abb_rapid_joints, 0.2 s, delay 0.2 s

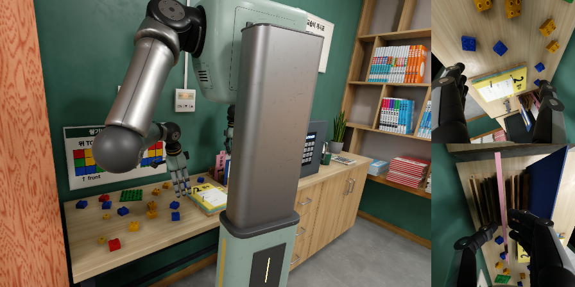R joints 76 42 -106 93 -66 -11 -50, 494 -246 164, -1 0 -100, -98 -18 1, 18, tips 0 -18 145, 23 17 146, 0 17 146, -23 17 147. L joints -35 24 -11 132 -47 -64 -112, 257 132 139, 24 -25 -94, 96 -6 27, 126, tips 0 76 145, 23 -74 147, 0 -74 147, -23 -74 147. Torso joints 915. Base. Camera -562 388 534, 86 -43 -26, -43 -90 7
T_ROB_R: MoveAbsJ [76.0,42.1,-105.6,93.2,-65.9,-11.1,-50.3], vmax, fine, tool0;
T_ROB_R: g_MoveTo 18.1;
T_ROB_R: Set_thumb [0.0,-18.4,145.3];
T_ROB_R: Set_index [23.0,17.0,146.4];
T_ROB_R: Set_middle [0.0,17.4,146.4];
T_ROB_R: Set_ring [-23.0,17.1,146.6];
T_ROB_L: MoveAbsJ [-35.0,23.9,-11.5,131.7,-47.2,-64.0,-112.1], vmax, fine, tool0;
T_ROB_L: g_MoveTo 126.1;
T_ROB_L: Set_thumb [0.0,75.7,144.9];
T_ROB_L: Set_index [23.0,-74.1,146.5];
T_ROB_L: Set_middle [0.0,-74.1,146.5];
T_ROB_L: Set_ring [-23.0,-74.1,146.5];
Set_torso [915.2];
Set_base [0.0,0.0,0.0];

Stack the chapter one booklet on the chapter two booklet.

T_ROB_R: MoveAbsJ [74.6,41.5,-105.9,91.8,-64.3,-11.9,-50.9], vmax, fine, tool0;
T_ROB_R: Set_thumb [0.0,-18.9,144.9];
T_ROB_R: Set_index [23.0,17.1,146.3];
T_ROB_R: Set_middle [0.0,18.0,146.5];
T_ROB_R: Set_ring [-23.0,17.0,146.6];
Set_base [-0.1,-0.2,0.0];
